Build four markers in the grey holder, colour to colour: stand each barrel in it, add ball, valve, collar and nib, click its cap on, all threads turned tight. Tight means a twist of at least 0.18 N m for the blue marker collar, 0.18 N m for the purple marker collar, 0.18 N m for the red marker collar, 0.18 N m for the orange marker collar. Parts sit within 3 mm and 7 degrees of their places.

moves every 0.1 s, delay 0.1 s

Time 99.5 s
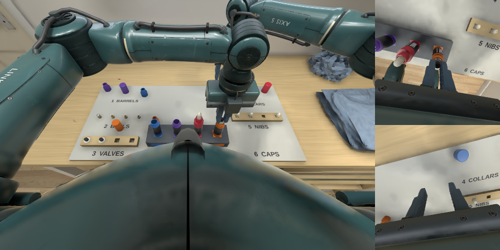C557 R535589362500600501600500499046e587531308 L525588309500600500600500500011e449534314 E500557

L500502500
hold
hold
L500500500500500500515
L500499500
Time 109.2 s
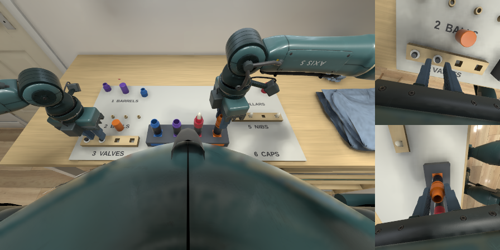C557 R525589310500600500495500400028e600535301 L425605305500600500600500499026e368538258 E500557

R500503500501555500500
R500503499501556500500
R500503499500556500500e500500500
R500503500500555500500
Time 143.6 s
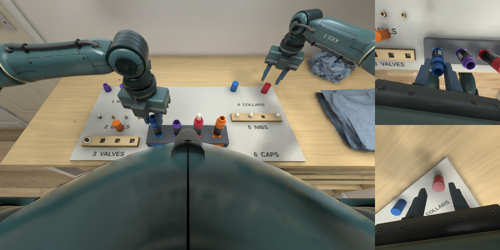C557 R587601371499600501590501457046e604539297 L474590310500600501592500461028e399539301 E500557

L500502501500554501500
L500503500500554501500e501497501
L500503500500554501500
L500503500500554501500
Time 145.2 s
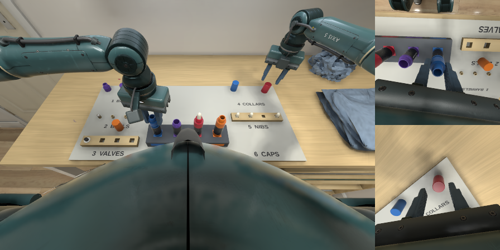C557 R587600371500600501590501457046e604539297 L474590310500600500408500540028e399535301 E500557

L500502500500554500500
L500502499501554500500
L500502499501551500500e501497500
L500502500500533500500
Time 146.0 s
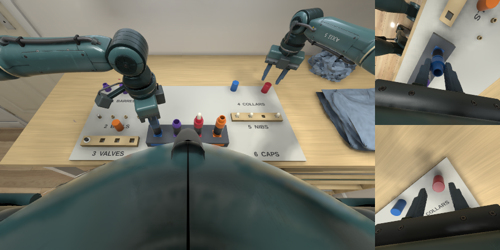C557 R587600371499600501590501457046e604539297 L474590310500600500472500596028e399535301 E500557

L500502500500499500500
L500501500500497500500
L500500500500493500500
L500500500500486500500
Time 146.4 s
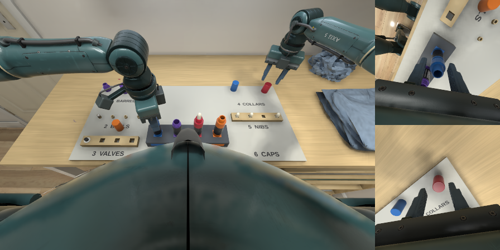C557 R587600371500600501590501457046e604539297 L474591310500600500467500595044e399535301 E500557

L500500500500469500500
L500500500500454500500
L500499500500447500500
L500499500500446500500
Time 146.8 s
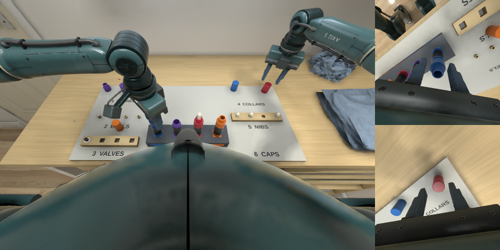C557 R587600371500600501590501457046e604539297 L474591310500600500420500560044e399536301 E500557

L500500500500446500500e499500500
L500500500499446499500
L500500500499445499500
L500500500500445500500e501499501
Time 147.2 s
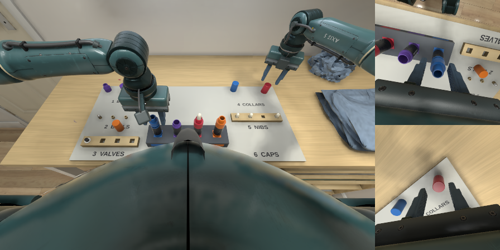C557 R587601371500600501590501457046e604539297 L474591310500600500401500484044e399537301 E500557

L500500500500446500500
L500500500499446500500
L500499500499445500500
L500500500500446500500
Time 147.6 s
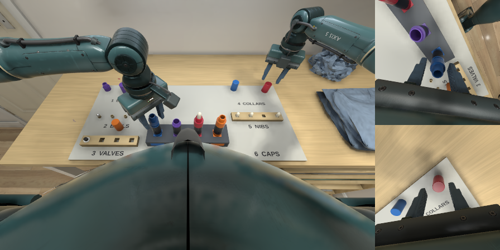C557 R587599371500600501590501457046e604539297 L474590310500600500443500418044e399536301 E500557

L500500500500446499500e499499499
L500500500500446499500
L500500500500445500500
L500500500499445500500
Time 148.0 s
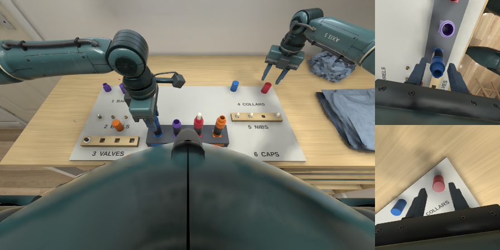C557 R587600371500600501590501457046e604539297 L474591310500600500520500402044e399537301 E500557

L500499500499446499500
L500500500500446499500e500498500
L500500500500445500500
L500500500499446500500
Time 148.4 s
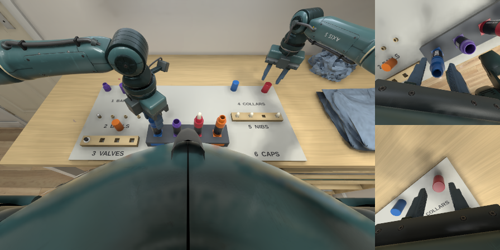C557 R587599371500600501590501457046e604539297 L474589310500600500585500447044e399536301 E500557

L500499500499446499500
L500500500500445499500
L500500500500445500500
L500500500500446500500
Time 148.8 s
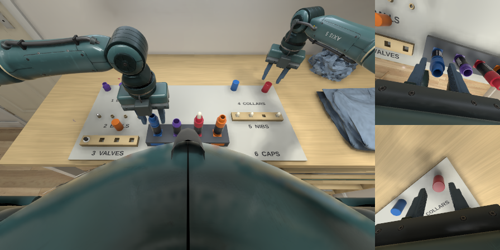C557 R587599371500600501590501457046e604539297 L474589310500600500597500524044e399538301 E500557

L500500500500446499500e499501499
L500500500499446499500
L500500500499446499500
L500500500500449500460e499501500
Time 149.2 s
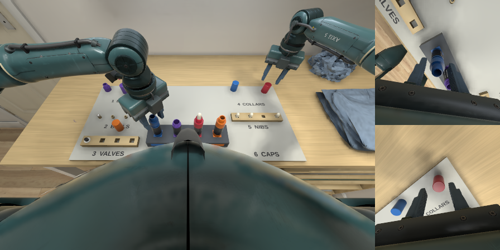C557 R587600371500600501590501457046e604539297 L474590310500600500550500586044e399540301 E500557

L500500500500465500460
L500500500500484500460
L500500500500495500500
hold
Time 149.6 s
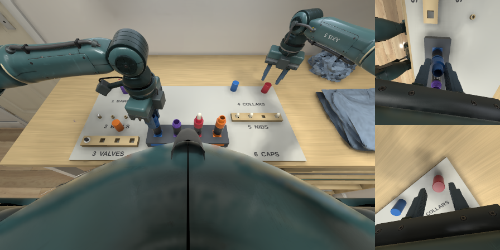C557 R587600371500600501590501457046e604539297 L474590310500600500519500598028e399540301 E500557

hold
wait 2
L500500500500523500500
L500500500500546500500
L500500500500555500500e500496500
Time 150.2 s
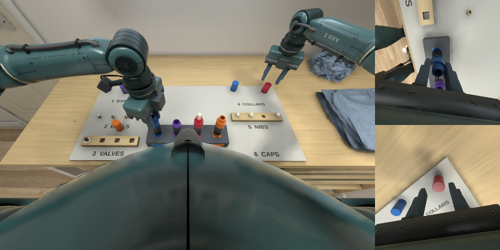C557 R587600371500600501590501457046e604539297 L474590310500600500550500587028e399540301 E500557

L500500500500556501500
L500500500501556501500
L500500500501556500500
L500500500501556500500
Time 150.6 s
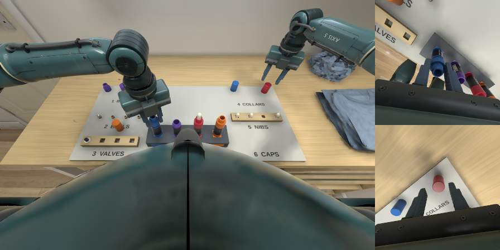C557 R587600371500600501590501457046e604539297 L474590310500600500598500522028e399539301 E500557

L500500501501556500500
L500500501501556501500e501494501
L500500500500556501500
L500500500500556501500
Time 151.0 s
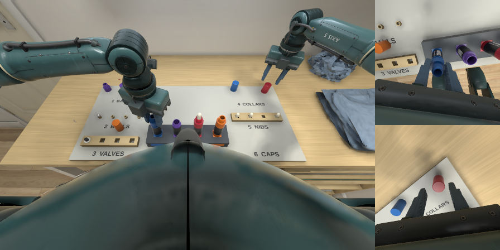C557 R587600371500600501590501457046e604539297 L474590310500600500582500443028e399537301 E500557

L500500500501556500500
L500500500501556500500
L500500500501557501500
L500500501501557501500e502497501
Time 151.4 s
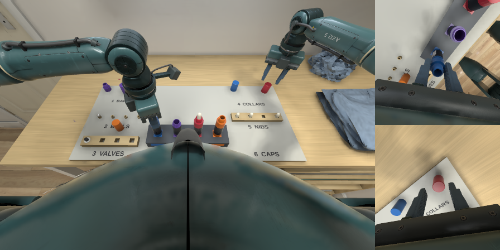C557 R587600371500600501590501457046e604539297 L474590310500600500513500401028e399538301 E500557

L500500501501556500500
L500500501501555500500
L500500501501556500500
L500500501501556500500e500497500
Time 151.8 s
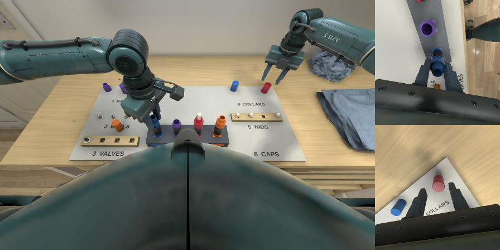C557 R587600371500600501590501457046e604539297 L474590310500600499436499423028e399537301 E500557

L500500501501556500500
L500500500501556500500
L501500500501556500500
L501500500501556500500e499498500
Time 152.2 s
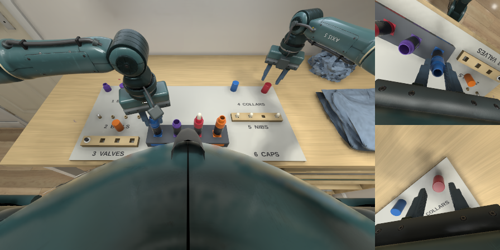C557 R587600371500600501590501457046e604539297 L474591310499600500400499495028e399537301 E500557

L501500500501556500500
L500500500500556500500
L500500500500557500500e497498499
L500500500500556500500
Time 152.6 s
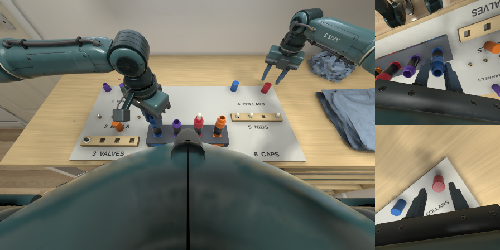C557 R587600371500600501590501457046e604539297 L474591310500600500429500571028e399536301 E500557

L500500500500552500500
L500500500500533500500
L500500500500513500500
hold
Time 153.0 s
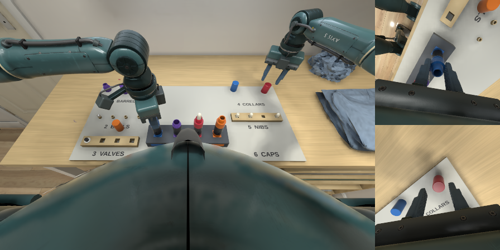C557 R587601371500600501590501457046e604539297 L474591310500600500472500596028e399536301 E500557

hold
L500500500500498500516
L500500500500497500500
L500500500500492500500
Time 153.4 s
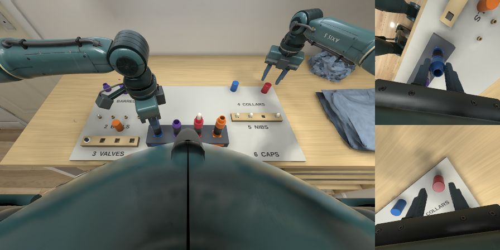C557 R587601371500600501590501457046e604539297 L474591310500600500470500595039e399536301 E500557

L500500500500485500500
L500500500500469500500e499498500
L500500500500455499500
L500500500500448499500
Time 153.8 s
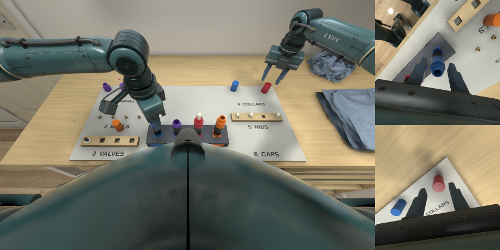C557 R587600371500600501590501457046e604539297 L474590310500600500433500574044e399535301 E500557

L500500500500446500500
L500500500500445500500e502498501
L500500500499445500500
L500500500499446499500
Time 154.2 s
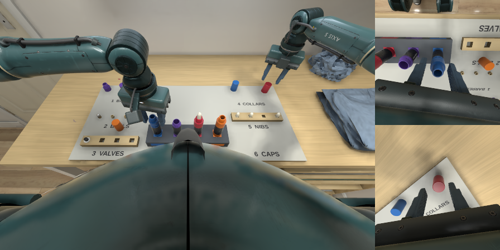C557 R587600371500600501590501457046e604539297 L474590310500600500400500503044e399535301 E500557

L500500500500446499500
L500500500500446500500
L500500500499445500500
L500500500499445500500
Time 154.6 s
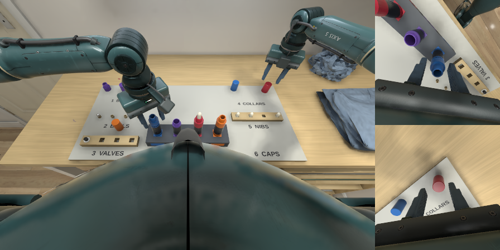C557 R587600371499600501590501457046e604539297 L474590310500600500428500430044e399536301 E500557

L500500500500446500500e499500500
L500500500500446500500
L500500500500446499500
L500500500499446499500e501499500
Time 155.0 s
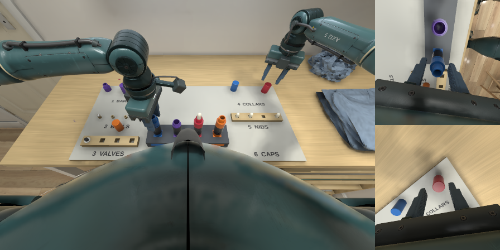C557 R587600371499600501590501457046e604539297 L474590310500600500501500400044e399538301 E500557

L500500500499445500500
L500500500500445500500
L500500500500446499500
L500500500500446499500
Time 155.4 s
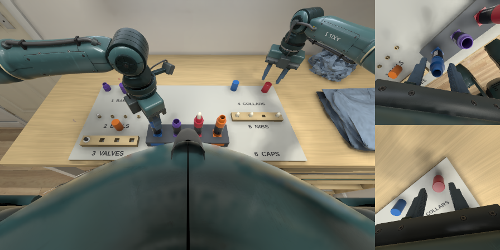C557 R587600371499600501590501457046e604539297 L474590310500600500573500431044e399537301 E500557

L500500500499446500500
L500500500499446500500e500501500
L500500500500445499500
L500500500500445499500
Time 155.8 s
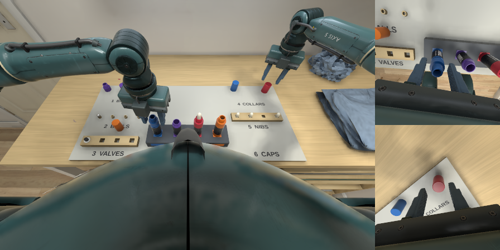C557 R587601371499600501590501457046e604539297 L474591310500600500600500505044e399539301 E500557

L500501500499446500500e499501500
L500500500499446500500
L500500500500446500500
L500500500500445499500
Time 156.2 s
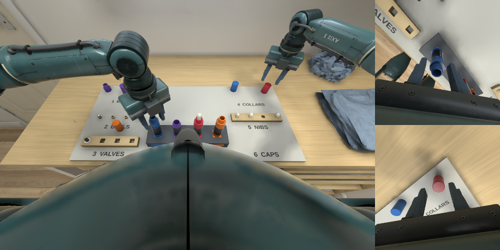C557 R587601371500600501590501457046e604539297 L474591310500600500566500575044e399540301 E500557

L500500500500449499460e500499500
L500500500500466500460
L500500500500484500460
hold
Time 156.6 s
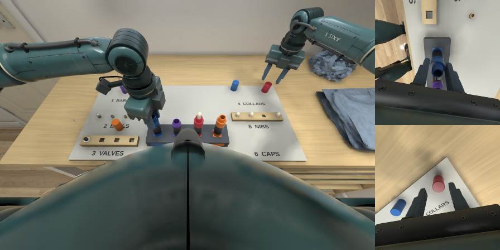C557 R587600371500600501590501457046e604539297 L474590310500600500520500598029e399539301 E500557

L500500500500499500500
hold
hold
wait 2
L500500500500523500500
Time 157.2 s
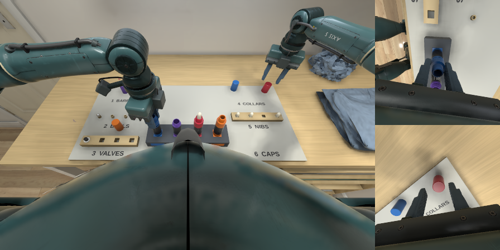C557 R587600371500600501590501457046e604539297 L474590310500600500519500598028e399539301 E500557

L500500500500546500500
L500500500500555500500
L500500500501556500500
L500500500501556501500e499497500
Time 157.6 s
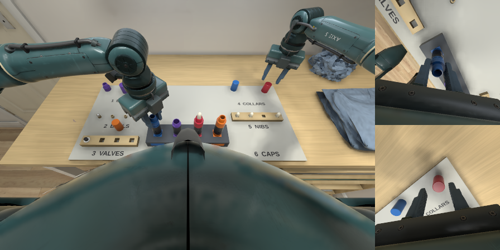C557 R587600371500600501590501457046e604539297 L474590310500600500580500560028e399539301 E500557

L500500500501556501500
L500500500500556501500
L500500500500556500500
L500500501501557500500e499496500
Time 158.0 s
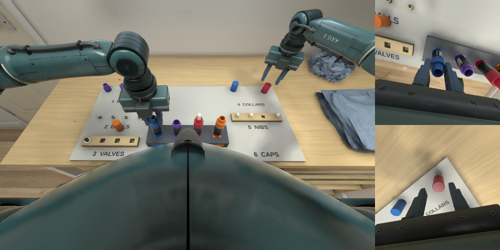C557 R587601371500600501590501457046e604539297 L474591310500600499598500481028e399540301 E500557

L500500500501557500500
L500500500501556501500
L500500500501556501500
L500500500501556501500
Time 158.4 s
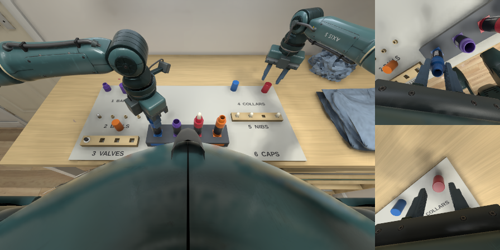C557 R587600371500600501590501457046e604539297 L474591310500600500552500415028e399538301 E500557

L500500501501556501500e501496501
L500500501501556501500
L500500501501556500500
L500500501501556500500
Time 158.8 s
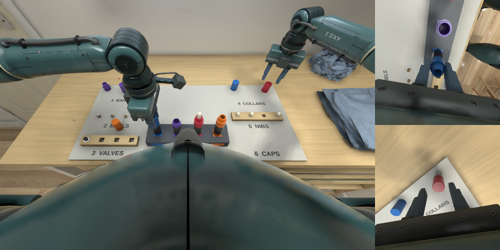C557 R587599371500600501590501457046e604539297 L474590310500600499472499404028e399537301 E500557

L500500501501556500500e501497500
L500500501501556500500
L500500501501556500500
L500500500501556500500
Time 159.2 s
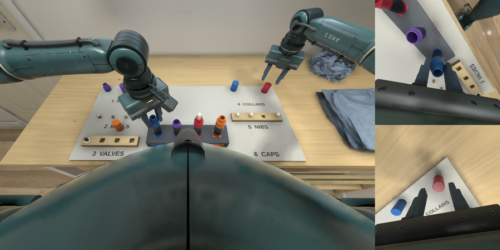C557 R587600371500600501590501457046e604539297 L474591310500600499411500455028e399537301 E500557

L501500500501556500500e499497500
L501500500501556500500
L501500500501556500500
L500500500500556500500
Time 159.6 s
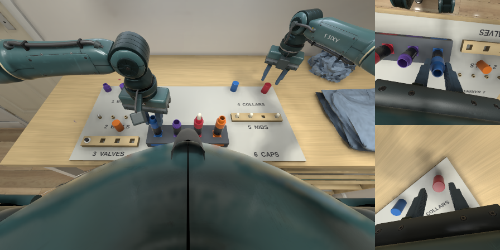C557 R587601371500600501590501457046e604539297 L474591310499600500407499536028e400536301 E500557

L500500500500556500500
L500500500500556500500e500496500
L500500500501553500500
L500500500500534500500
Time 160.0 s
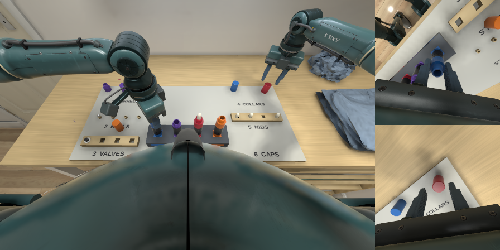C557 R587600371500600501590501457046e604539297 L474591310500600500462500592028e399535301 E500557

hold
hold
hold
L500500500501499500516
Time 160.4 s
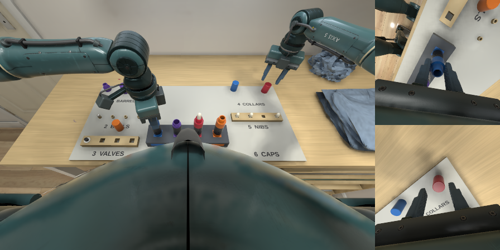C557 R587600371500600501590501457046e604539297 L474591310500600500472500596028e399535301 E500557

L500500500500497500500
L500500500500492500500
L500500500500485500500
L500500500500470499500
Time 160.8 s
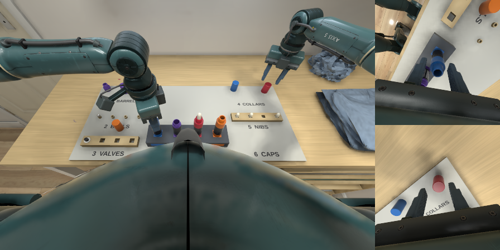C557 R587600371500600501590501457046e604539297 L474591310500600500460500592044e399535301 E500557

L500500500500455499500
L500500500500447500500e499500500
L500500500499446500500
L500500500499446500500
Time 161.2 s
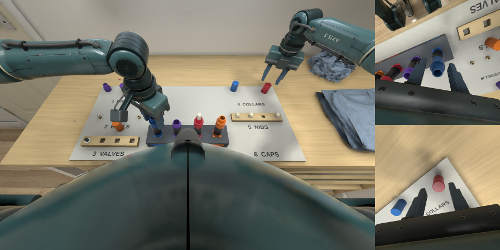C557 R587601371499600501590501457046e604539297 L474592310500600500409500542044e399537301 E500557

L500500500500445500500e501500501
L500500500500445500500
L500500500500446499500
L500499500500446499500
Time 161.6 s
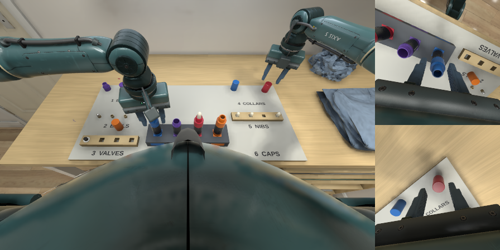C557 R587599371500600501590501457046e604539297 L474590310500600500407500464044e399536301 E500557

L500500500499446500500
L500500500499446500500e500500500
L500500500500446500500
L500500500500445500500
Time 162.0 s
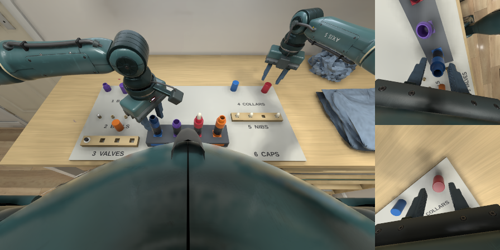C557 R587601371499600501590501457046e604539297 L474592310500600500461500408044e399538301 E500557

L500501500499445499500e501501500
L500500500500446499500
L500500500500446500500
L500500500500446500500
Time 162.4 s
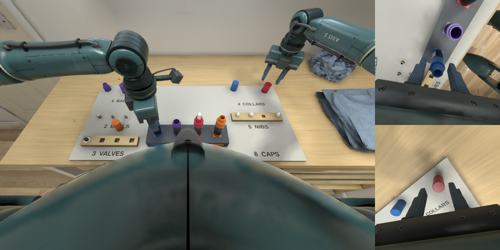C557 R587600371500600501590501457046e604539297 L474591310500600500539500408044e399538301 E500557

L500500500499445499500
L500500500499445499500e498501499
L500500500500446500500
L500500500500446500500
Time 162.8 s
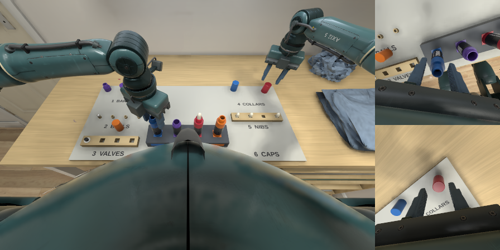C557 R587600371500600501590501457046e604539297 L474591310500600500594500465044e399539301 E500557

L500500500500446499500
L500500500500446499500e500499500
L500500500499446500500
L500500500499445500500
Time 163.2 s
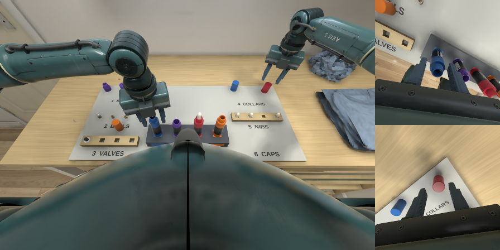C557 R587600371500600501590501457046e604539297 L474590310500600500590500543044e399538301 E500557

L500500500500445499500
L500500500500446499500
L500500500500449500460
L500500500500466500460
